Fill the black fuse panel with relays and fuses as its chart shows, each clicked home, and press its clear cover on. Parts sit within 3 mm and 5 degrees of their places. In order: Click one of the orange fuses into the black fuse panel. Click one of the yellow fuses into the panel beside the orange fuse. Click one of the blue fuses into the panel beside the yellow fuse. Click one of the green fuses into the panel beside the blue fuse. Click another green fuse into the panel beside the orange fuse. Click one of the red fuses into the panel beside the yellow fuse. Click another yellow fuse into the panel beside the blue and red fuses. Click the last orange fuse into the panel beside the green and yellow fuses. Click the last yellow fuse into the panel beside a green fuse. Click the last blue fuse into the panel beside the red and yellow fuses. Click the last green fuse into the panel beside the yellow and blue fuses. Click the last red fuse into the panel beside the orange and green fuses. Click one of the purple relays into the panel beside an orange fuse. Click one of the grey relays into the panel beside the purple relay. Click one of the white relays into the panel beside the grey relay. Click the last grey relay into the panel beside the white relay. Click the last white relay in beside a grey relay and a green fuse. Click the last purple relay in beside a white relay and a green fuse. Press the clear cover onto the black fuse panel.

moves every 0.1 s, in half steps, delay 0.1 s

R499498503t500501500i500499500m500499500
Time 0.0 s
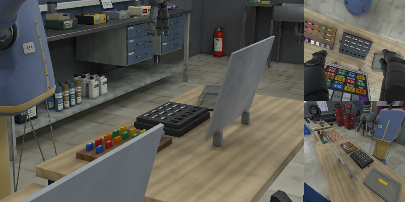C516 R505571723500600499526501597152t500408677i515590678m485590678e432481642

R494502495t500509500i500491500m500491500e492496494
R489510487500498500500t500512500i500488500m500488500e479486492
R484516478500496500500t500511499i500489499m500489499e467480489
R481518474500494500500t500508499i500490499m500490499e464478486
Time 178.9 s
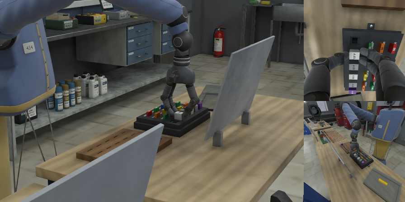C516 R527639701498600499414499551029t500473675i515525678m485525677e451514635

Rt500501500i500501499m500501500
Rt500499501i500502500m500502501
hold
R498488501t500498501e496492501
R497472499i500501500m500501500
R485466480i500501500
R468472445
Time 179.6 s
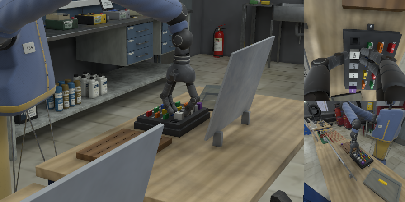C516 R527637701498600499414499551033t500472676i515527678m485527678e449511635

R452482415
R443492401e430498426
R440496397e426500427
R442496397t500499500e422504426
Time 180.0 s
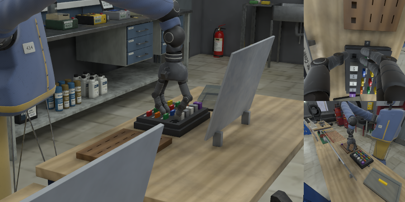C516 R517633684498600499414499551034t500471676i515528678m485528678e437510622

R441498395500498500500e421510429
R439498395e417512432
R439498395e414514435
R441496395497500499500e414516441
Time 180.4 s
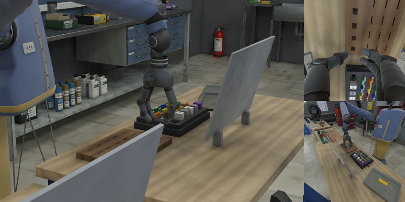C516 R505633661499600500413499550035t500471676i515528678m485528678e418511606

R439496395e413520444
R439496395e414522448
R441498395e415524451
R441500395e417526457
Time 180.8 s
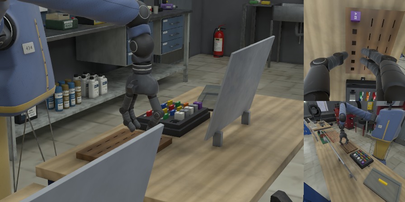C516 R492633637500600500413500550035t500471676i515528678m485528678e397514593

R448514409e430528466
R463532436
R480540464498500501500
R492536488
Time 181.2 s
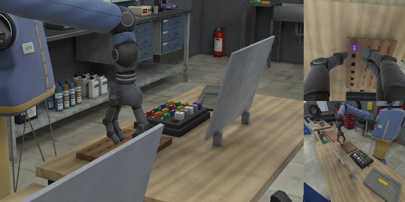C516 R481637617500600500413500550035t500470676i515528678m485528678e382520585

R498524501
R499512504
R499504504
R499502503
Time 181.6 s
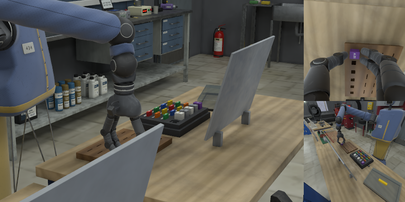C516 R480643615499600500413499550035t500470676i515528678m485528678e382524584

hold
R499498503
hold
hold
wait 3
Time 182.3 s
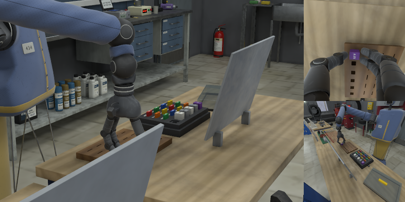C516 R480644616499600500413500550035t500470676i515528678m485528678e382524583

Rt500504500i500495500m500495500
hold
Rt500504500i500495500m500495500
Rt500504500i500495500m500495500
Rt500501500i500499500m500499500
Rt500503499i500498499m500498499
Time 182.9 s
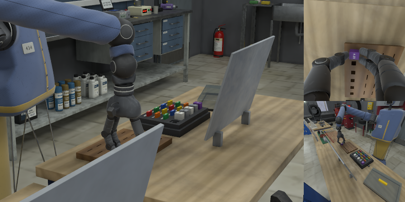C516 R480644616499600500413500550026t500474676i515523678m485523678e382524583

R499498503t500505498i500496498m500496498
hold
R499488503t500506499i500495499m500495499
R499472503
R501448508e496476508
R505422517
R520420542
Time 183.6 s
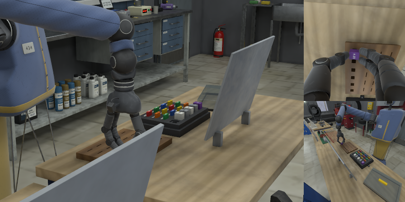C516 R480639616500600500413500550026t500475677i515523678m485523678e381521584

R539448578
R556476604e585468542
R561492613501500502500e595472549
R559496613e594480550
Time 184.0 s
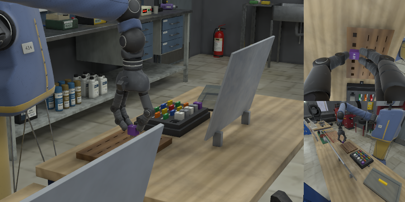C516 R488627631500600499413500550026t500475677i515523678m485523678e391513591

R557496612e590488551
R557496612502500499500e588492554
R557498614e590494559
R559496613e589496562
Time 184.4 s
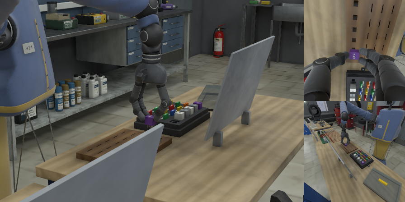C516 R501627655498600499413499550026t500475677i515523678m485523678e412508603

R559496613502500499500e586500565
R556498610e582504566
R551504601e575508564
R541510582502500499500e561512552
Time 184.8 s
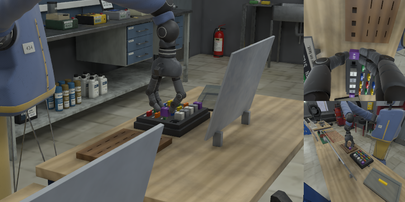C516 R514627679498600499413498550026t500475677i515523678m485523678e431506619

R526518555
R514520529
R504518513
R500512506
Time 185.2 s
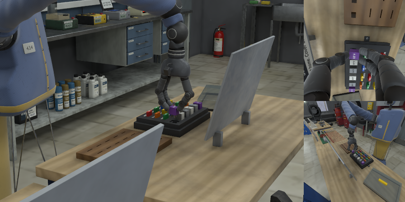C516 R521631692498600500413498550026t500475677i515523678m485523678e441508628

R499506503
R499502503
R499500503
R499500503
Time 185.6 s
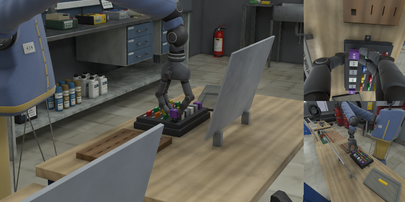C516 R522634692498600500413498550026t500475677i515523678m485523678e442510627

hold
hold
hold
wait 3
R497500503499498496500
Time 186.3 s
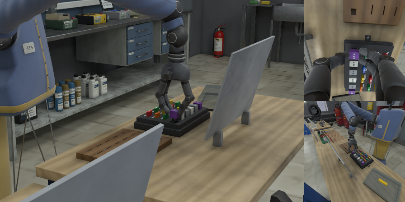C516 R522634692498600500413498550026t500475677i515523678m485523678e442510627

R497504505498496494500
R497506503
R499506503
R499504503
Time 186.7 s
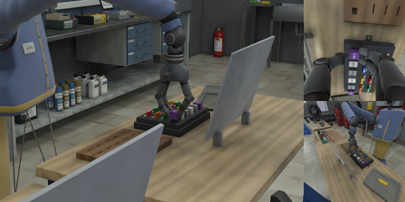C516 R521635692500600500412501548025t500475677i515523678m485523678e442511627

R499504503
R499502503
R499500503
R499500503
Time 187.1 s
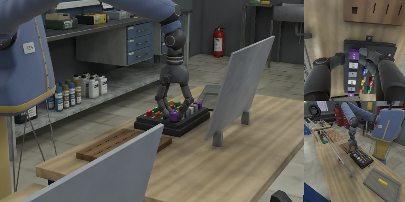C516 R521637692500600500412501548025t500475677i515523678m485523678e442511627

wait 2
R499502503t500509497i500494498m500494498
R499508503t500518493i500487496m500487496
R499512503t500527487i500479492m500479492
R499514503t500528487i500478491m500477491
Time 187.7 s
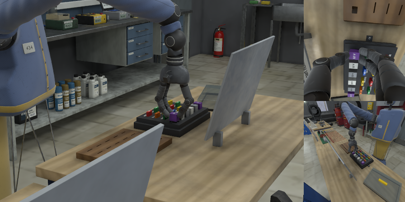C516 R521637692501600500412501548024t500476676i515522678m485523678e443512626

R498514501i500477491m500476491
R498516501
hold
hold
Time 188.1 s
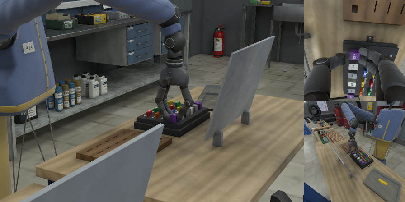C516 R521639693501600500412501548023t500477675i515522678m485523678e443513626

R499500503
R497494503499500498500
hold
hold
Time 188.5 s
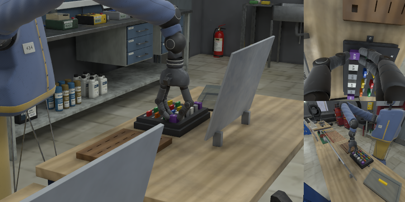C516 R521639692501600500412501548023t500477675i515522678m485522678e443513626

R499494503
hold
Rt500514495i500488496m500488496
Rt500499500i500499500m500499500
Rt500499500i500501500m500501500
R499496503500500500500t500498500i500503500m500503500
Rt500498500i500503500m500503500
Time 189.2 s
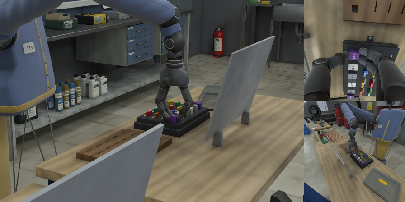C516 R521639692501600500412501548027t500474676i515523678m485524678e443513626

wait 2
Ri500502500m500502500
Rt500499500
R500496500
R500490500t500499500e499494503
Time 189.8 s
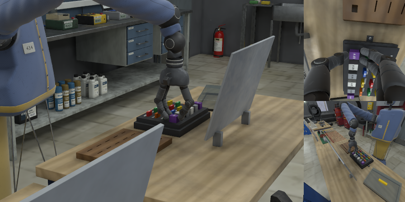C516 R521639693501600500412501548032t500472676i515527678m485527678e443513626

R499478503
R501462508t500499500
R504448513
R517450532
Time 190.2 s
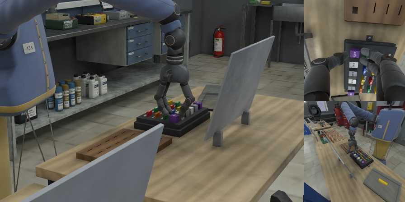C516 R522635693501600500412501548034t500471676i515527678m485528678e442510627

R531468559
R536488568e545498557
R533496559e537498551
R518496538e524502530
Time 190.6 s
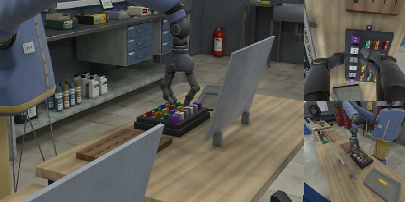C516 R528628703501600500412501548034t500471676i515527678m485528678e447507636

R505496515
hold
hold
hold
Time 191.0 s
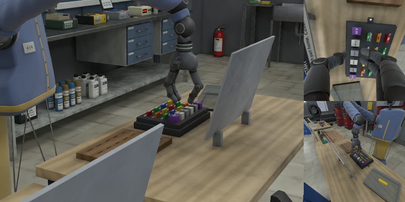C516 R530628707501600500412501548034t500471676i515527678m485528678e450507639

B503499500
B510497500
R501498502 B520495500
B530492500
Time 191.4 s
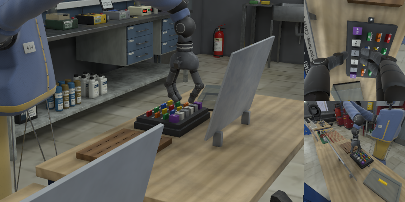C516 R532627707501600500412501548034t500471676i515527678m485528678e452507639

B537490500
B539490500
B539490500
B535491500
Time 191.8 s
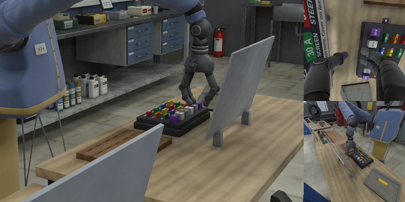C516 R546629699501600500412501548034t500471676i515527678m485528678e465507631

B527493500
B517496500
hold
hold
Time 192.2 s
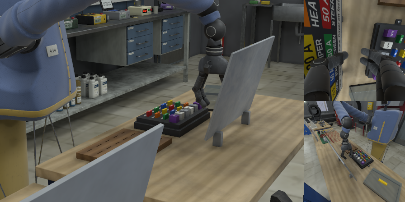C516 R556628693501600500412501548034t500471676i515527678m485528678e475506625

hold
hold
hold
hold
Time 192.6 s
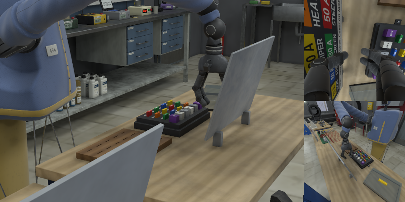C516 R556627693501600500412501548034t500471676i515527678m485528678e476507625

hold
R497496503
hold
hold
